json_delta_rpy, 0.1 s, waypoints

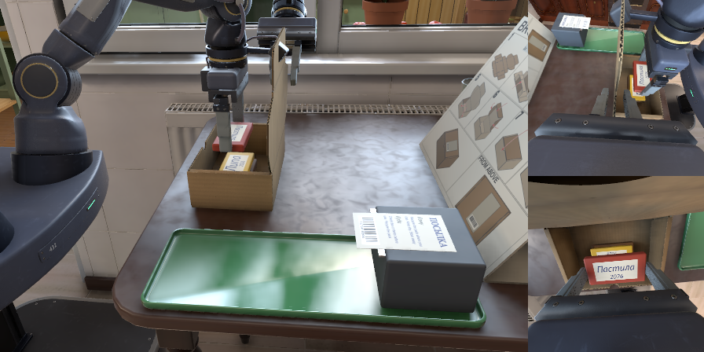R 473 82 101, 0 0 -100, -1 -100 0, 104. L 557 179 172, -1 -75 -67, -100 1 0, 27. Base. Camera 630 -631 410, -12 87 -48, 99 13 -3

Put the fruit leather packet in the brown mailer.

{"right": {"position": {"x": 1.2, "y": 6.8, "z": -36.8}, "rotation": {"roll": 0.2, "pitch": -0.1, "yaw": 1.6}, "grip": 0.88}, "left": {"position": {"x": -0.4, "y": -14.4, "z": -12.1}, "rotation": {"roll": 0.6, "pitch": 0.2, "yaw": 0.7}}, "base": {"forward": 0.2, "left": 0.1, "turn_left": 0.0}}
